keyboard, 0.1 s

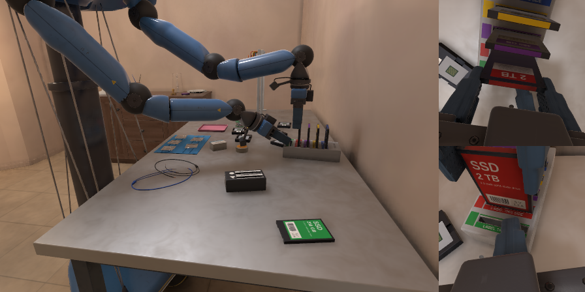R 233 286 885, 84 54 9, 10 1 -99, 0. L 273 224 896, 1 100 0, -33 0 -94, 69. Base. Camera 349, -1 32 95, 100 3 0

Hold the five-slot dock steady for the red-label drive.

L> f2 x9
